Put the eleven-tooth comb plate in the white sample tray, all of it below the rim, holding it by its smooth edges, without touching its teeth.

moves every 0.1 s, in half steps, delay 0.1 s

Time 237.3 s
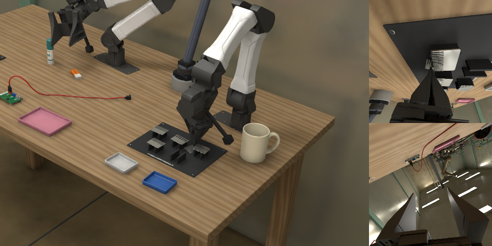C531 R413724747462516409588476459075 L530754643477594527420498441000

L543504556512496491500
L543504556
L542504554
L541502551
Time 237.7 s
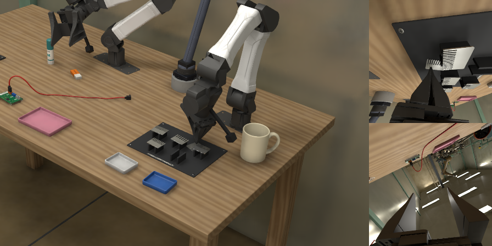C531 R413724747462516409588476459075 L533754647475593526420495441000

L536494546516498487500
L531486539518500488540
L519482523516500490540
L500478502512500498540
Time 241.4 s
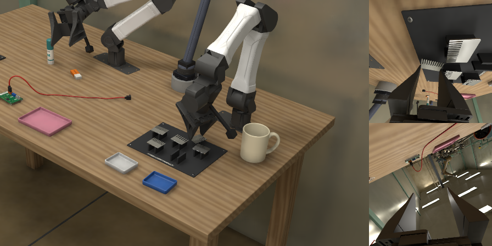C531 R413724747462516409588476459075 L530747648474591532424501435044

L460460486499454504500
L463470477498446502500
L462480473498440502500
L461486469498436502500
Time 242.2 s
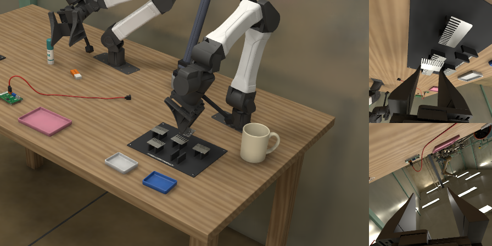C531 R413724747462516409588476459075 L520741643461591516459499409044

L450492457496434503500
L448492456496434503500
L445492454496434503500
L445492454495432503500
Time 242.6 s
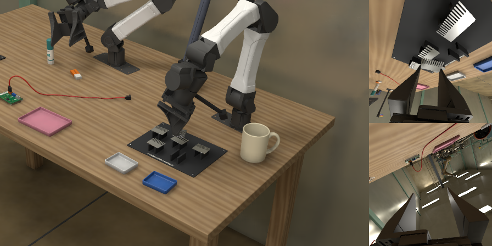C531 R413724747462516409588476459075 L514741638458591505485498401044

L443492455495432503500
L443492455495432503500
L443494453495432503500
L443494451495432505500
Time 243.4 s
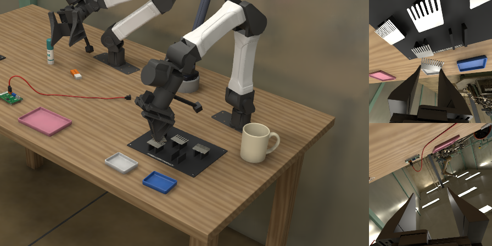C531 R413724747462516409588476459075 L496740626462590478543496410044

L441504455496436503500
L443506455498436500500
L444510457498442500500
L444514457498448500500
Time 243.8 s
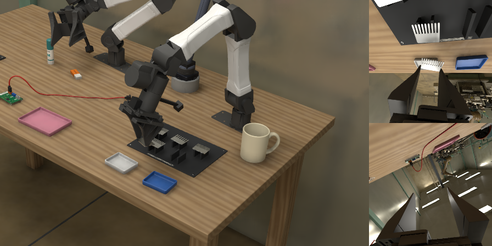C531 R413724747462516409588476459075 L488740620467589470562496422044

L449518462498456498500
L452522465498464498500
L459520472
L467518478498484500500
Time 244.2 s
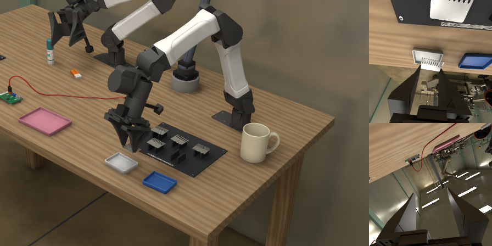C531 R413724747462516409588476459075 L479743615472589464574496433044

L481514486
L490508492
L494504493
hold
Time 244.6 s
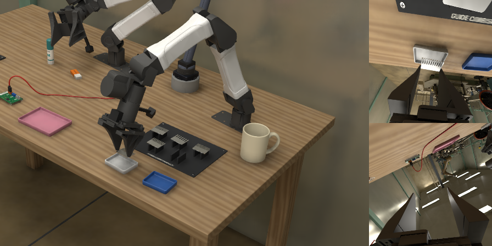C531 R413724747462516409588476459075 L477745613473589463576496436044

hold
hold
L494512499504496499500
L487524499510496500500
L481534496512494499500
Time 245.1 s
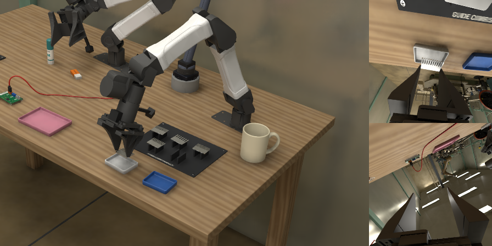C531 R413724747462516409588476459075 L476745613473589463577496436044

L479536496511494502500
L483536497509496502500
L491534498
L493528497504498501500
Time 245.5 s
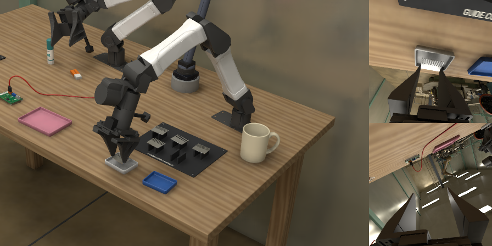C531 R413724747462516409588476459075 L474751612475591466578498437044

L495522497
L496516499
hold
hold
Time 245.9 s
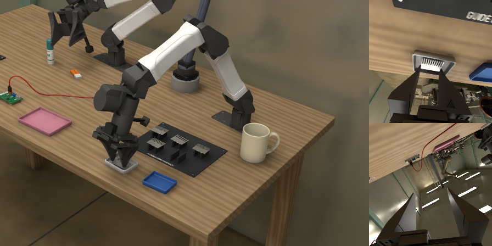C531 R413724747462516409588476459075 L474754612476591467578498438044

hold
L494504501500498502510
L494502501500498502508
hold
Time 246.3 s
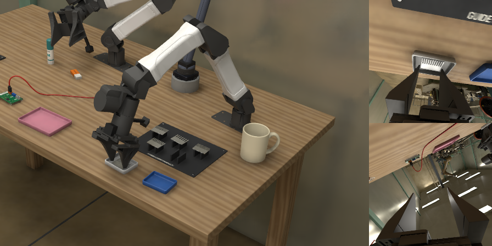C531 R413724747462516409588476459075 L474754612475591467578498438052

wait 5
L498498500
L498488500
L498474500502500502500
L501452504
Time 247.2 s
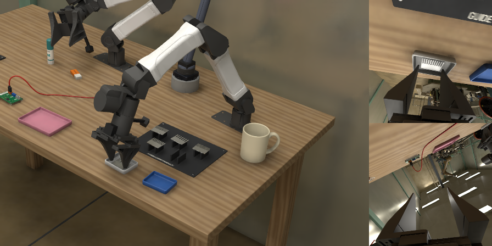C531 R413724747462516409588476459075 L474753612475591467578499438052

L508434511504500499500
L517422523505500497500
L527422533507500494500
L535432542509498492500
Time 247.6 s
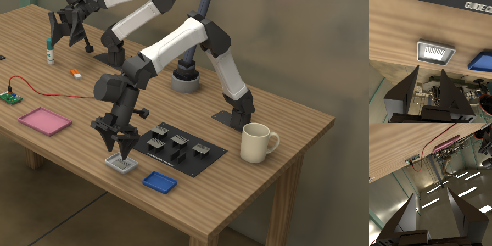C531 R413724747462516409588476459075 L474742612473590466578500437052

L538446543511498492500
L532466536
hold
hold
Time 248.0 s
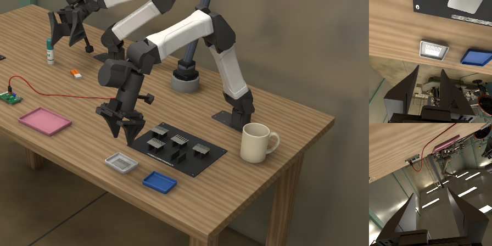C531 R413724747462516409588476459075 L478736617476592469578499438052

hold
hold
hold
hold
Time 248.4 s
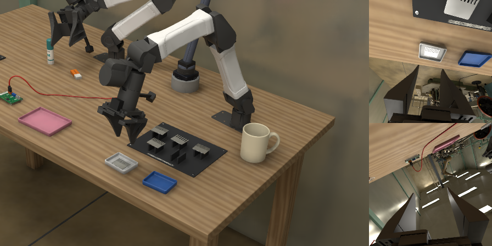C531 R413724747462516409588476459075 L478736617477592469578499438052

hold
hold
hold
hold
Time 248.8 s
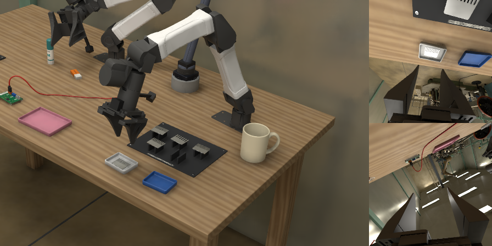C531 R413724747462516409588476459075 L478736617477592469578499438052

hold
hold
hold
hold
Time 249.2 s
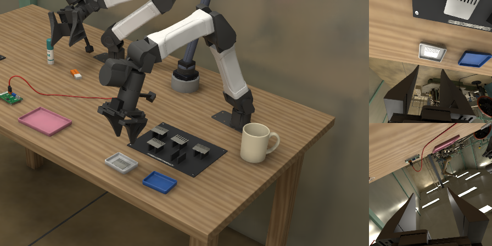C531 R413724747462516409588476459075 L478736617477592469578499438052

done
